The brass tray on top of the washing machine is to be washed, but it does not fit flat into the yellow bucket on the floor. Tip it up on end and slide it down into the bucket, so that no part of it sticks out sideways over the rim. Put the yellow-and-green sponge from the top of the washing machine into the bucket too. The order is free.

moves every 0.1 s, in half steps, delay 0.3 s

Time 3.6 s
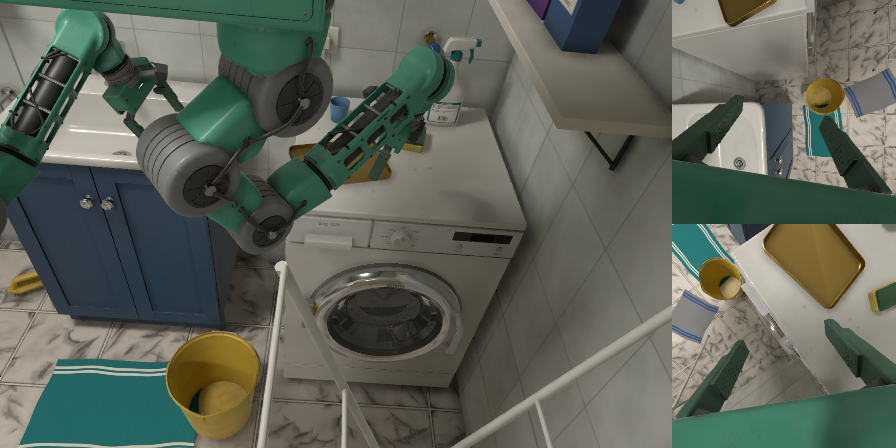C543 R542660470485594531536476590104e483639398 L425660483540590518472530409104e368645393

hold
B503500497
B510501489
B520502478
B531503466
B541504456
B550504447
B557504438
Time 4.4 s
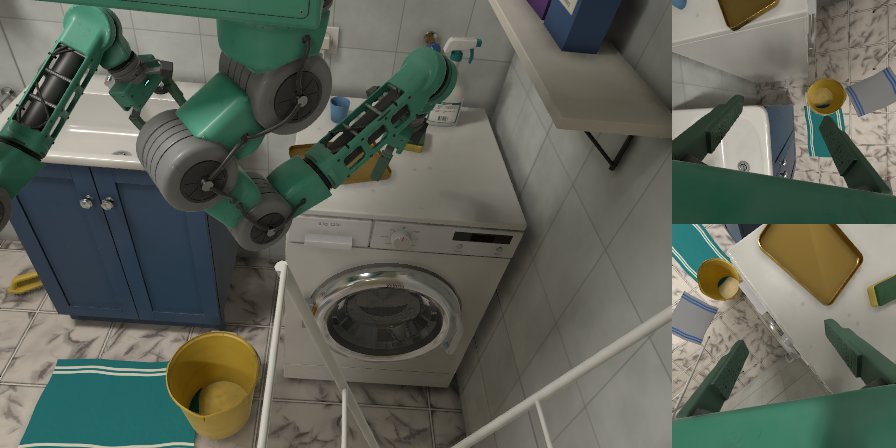C543 R545660470487594531541476588104e482639402 L429660490541590516467530411104e367645404

B563504431
B568504427
B571504424
B572504422
B570504424
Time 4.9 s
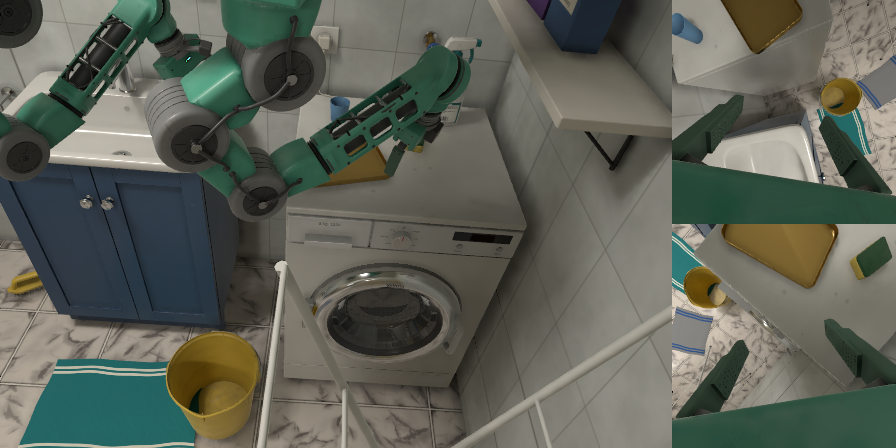C543 R557660474494594534560476577104e480639421 L448660519543590506448530420104e369645448

B569504425
B565503429
B560503435
B554504442
B546504450
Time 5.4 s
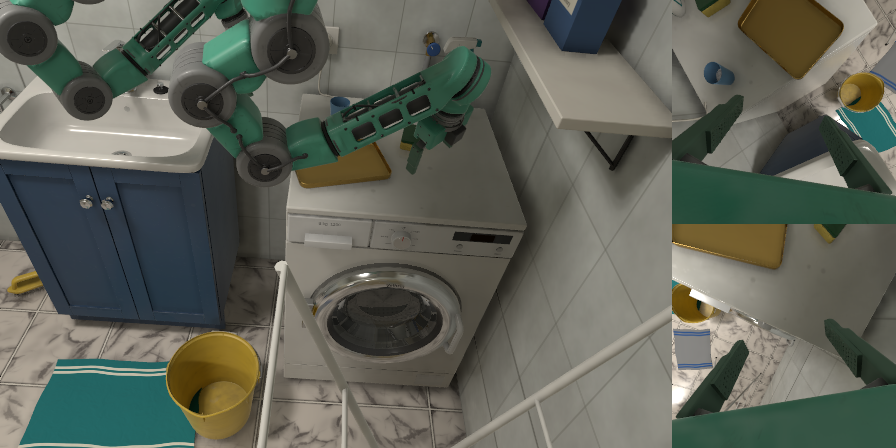C543 R571660474503594534577476560104e483639440 L476660545543590496430530435104e380645491

B537503459
B527502470
B517502482
hold
hold
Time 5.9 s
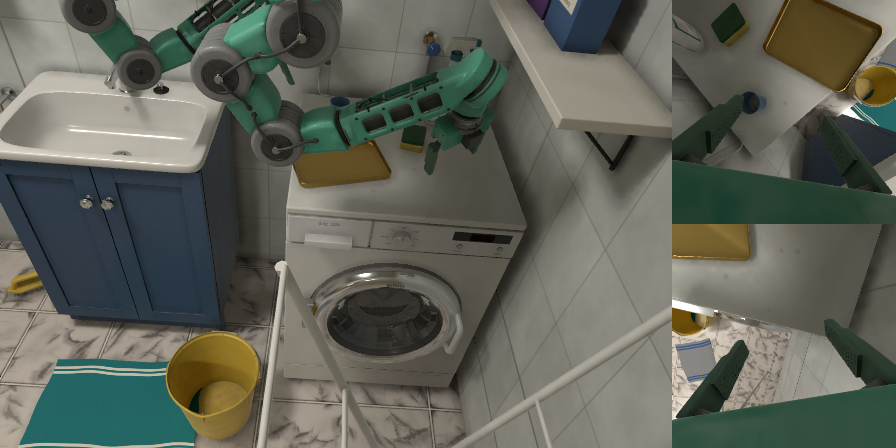C543 R582660472510594533587476544104e489639457 L503660559542590487419531450104e400645530

hold
hold
hold
hold
hold
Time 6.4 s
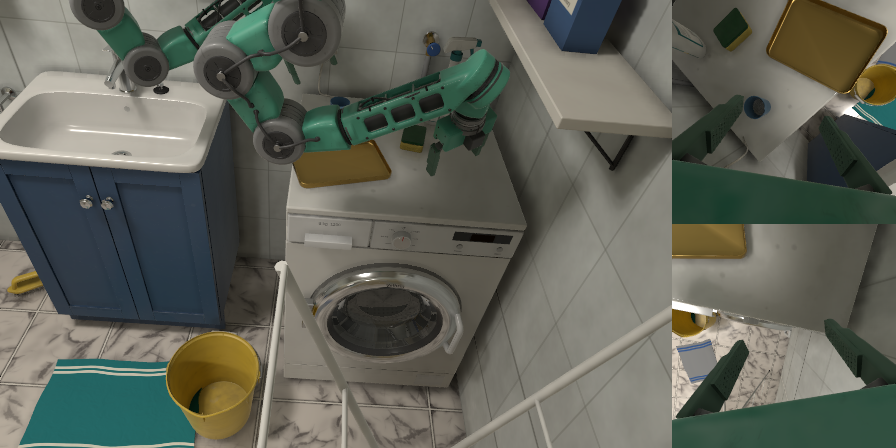C543 R582660471510594532587476543104e490639458 L504660560541590487418530451104e401645532

R500506508502504501484 L514510489499502502460
R503514520505508505500 L532520478497504505460
R504526534510514508500 L555534461494508508460
R504532544512518509500 L571544451490512511500
R503536551514520509500 L579550443488514511500
R503536551515520511500 L581550442490512511500
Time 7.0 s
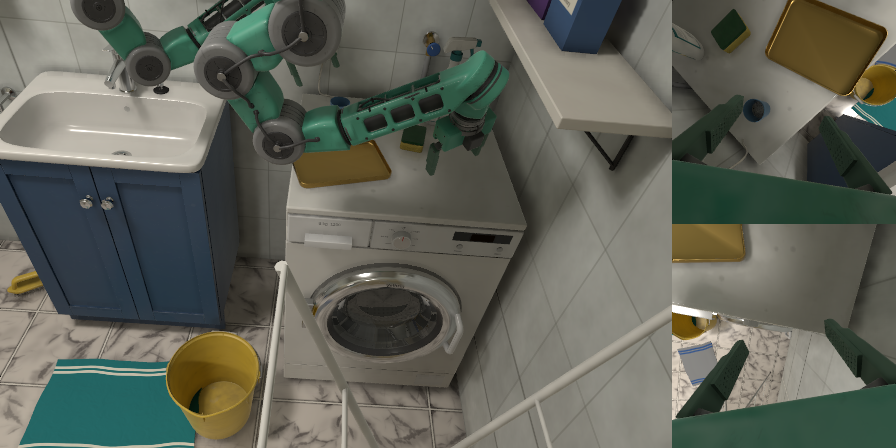C543 R582661473509594533589477540104e490640458 L506662558540591486417529452104e403645533

R503536549515520511500 L581550440490512511500
R503534547513520511500 L581550440488512511500
R503534547513520511500e497504497 L583548440488514509460e588502515
R505532546513518511500 L583548442488514509460e589500510
R504534544513518511500 L583548442488512509460
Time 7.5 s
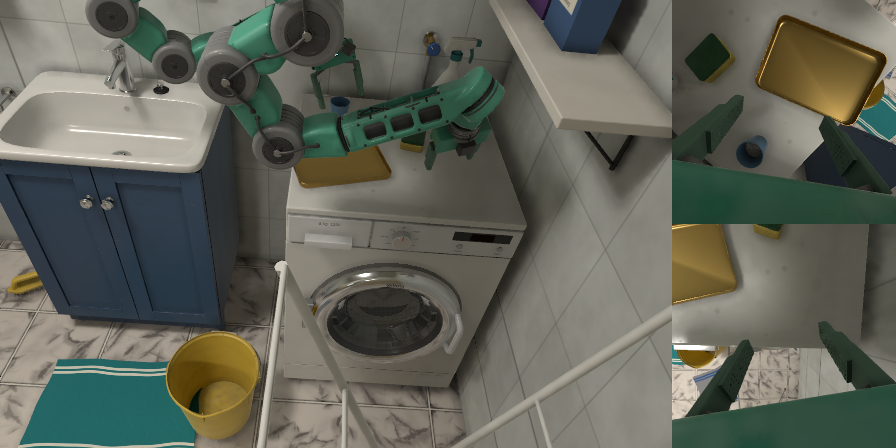C543 R583670485507590543596482522088e488643457 L526674544528592474410516459099e423645540

R504532544513518511500 L583548442488512509460
R503534547513518513500 L581546444490512509460
R503536549514518515500 L574548448489510507467
R503534549514518515500 L550540466493506504500
R504530542513516513500 L521532485
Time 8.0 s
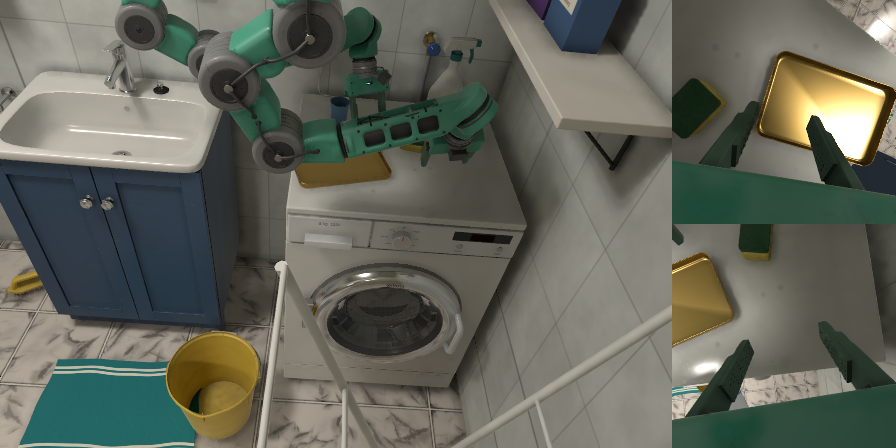C543 R584678496506586551599490505088e488644456 L546686530516591462405504468055e445643541

R500520527508510508500 L504518499
hold
hold
hold
hold
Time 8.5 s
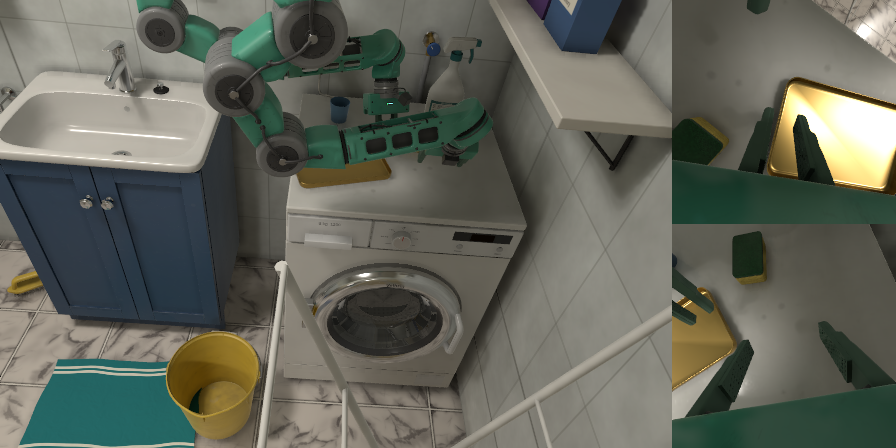C543 R585685505504581558600500493088e489646456 L554693524512590458404500472026e452642541

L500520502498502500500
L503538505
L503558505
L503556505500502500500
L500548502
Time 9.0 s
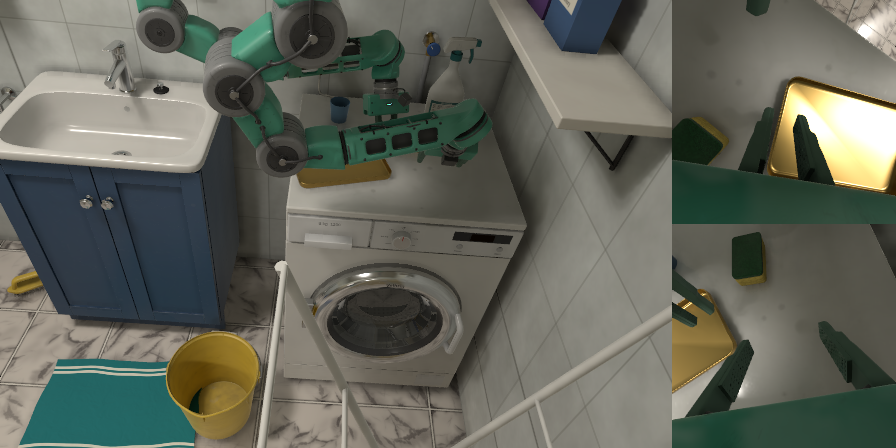C543 R585685506504581558600500493088e489646456 L554694524513590458404500472026e452642541

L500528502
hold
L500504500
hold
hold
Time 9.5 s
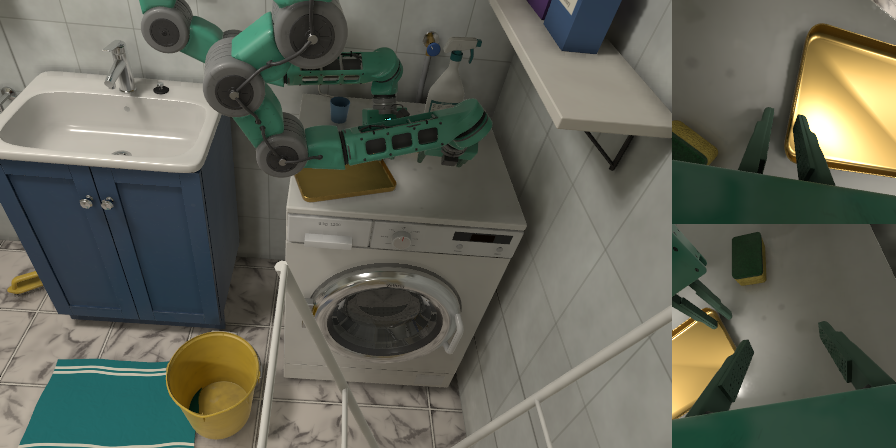C543 R585685506504581558600500493088e489646456 L555705525511590457404500474026e453644542

hold
R497500523 L500484500
R495500548500502500500 L498466500
R491502584502502500500 L494444499
R488500606502502500500 L485438497
R484500617502502500500 L463454490
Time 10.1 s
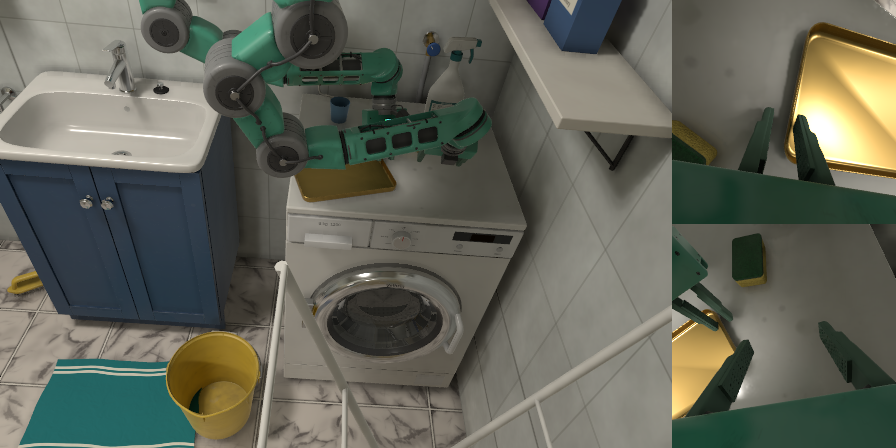C543 R584685508504581558600500493088e489646455 L554704525511590457404500474026e453644542

R482496619502504500500 L440480487
R478494618 L425498485500498502500
R474492619 L427500486
R476492618502502500500 L431500487
R480494609 L433500487500500500500
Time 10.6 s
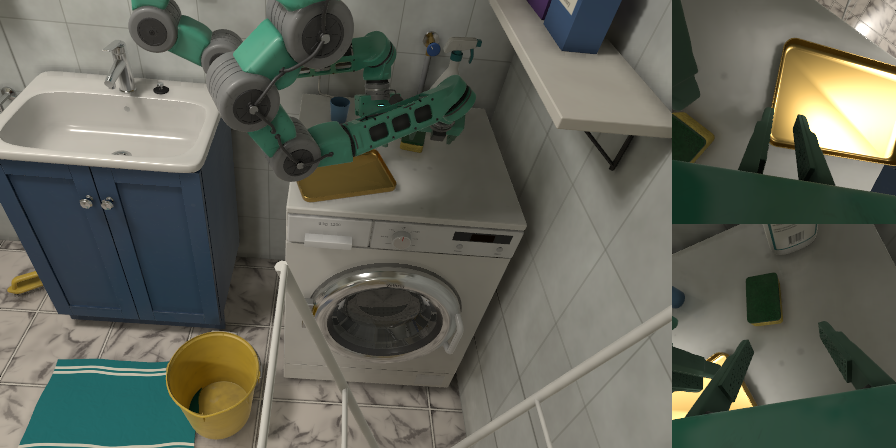C543 R582685533506581559600500490088e493647454 L546694523512590458404500473026e447643541

R484506573502502500500 L435500486
R492516535 L442500487
R498518509 L463500490
L483500496
hold
